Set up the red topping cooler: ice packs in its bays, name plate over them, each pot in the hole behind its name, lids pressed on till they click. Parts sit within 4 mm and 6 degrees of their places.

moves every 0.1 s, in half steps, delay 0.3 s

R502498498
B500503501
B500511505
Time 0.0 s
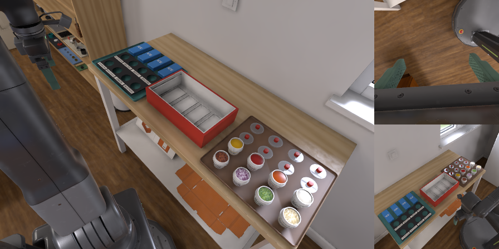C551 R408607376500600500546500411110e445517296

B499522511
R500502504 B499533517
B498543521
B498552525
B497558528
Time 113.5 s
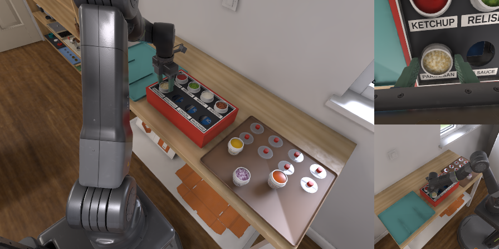C551 R488649424500600500569500428060e467535352

R563458437
R575484425
R577496421
R577504421
R577506421
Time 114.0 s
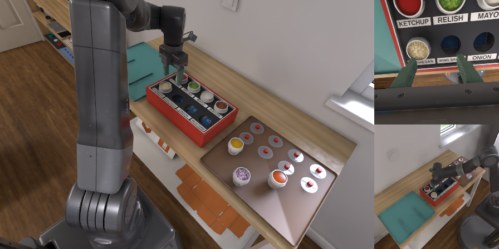C551 R501635412500600500569500428068e472527338

R577506423
R577506421
R577506421
R577508421
R577508423
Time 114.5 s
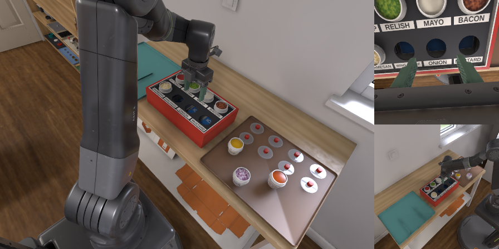C551 R521637391500600500569500428068e480524329

R577506423
R575506423
R575506423
R577508423
R577508423
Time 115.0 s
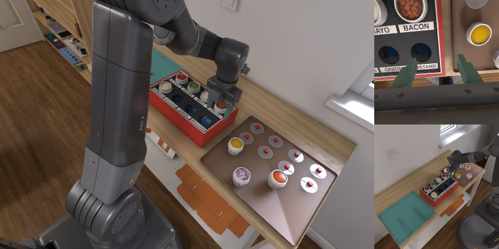C551 R542639371500600500569500428068e488523322

R577506423
R575506423
R575508423
R577506423
R577508423
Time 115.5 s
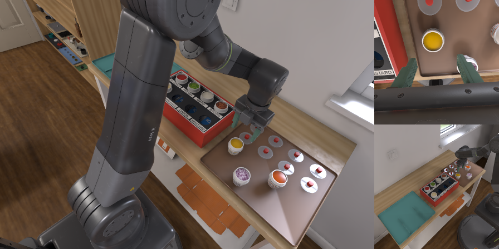C551 R563641350500600500569500428068e499525317

R575510425
R573516425
R567522431
R545530453
R522534478
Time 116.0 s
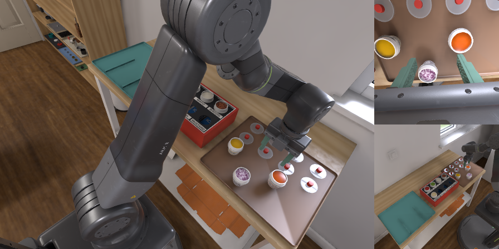C551 R584644330500600500569500428068e513529312

R504520492
R498506498
hold
hold
hold
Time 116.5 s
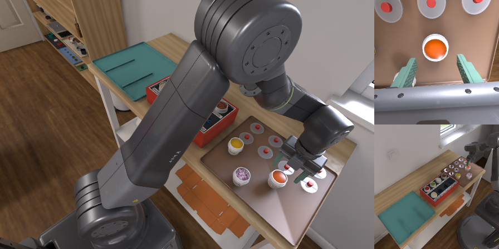C551 R591651323500600500569500428068e520533311

hold
R496498502
R494498504
R496498502
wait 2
R498512500
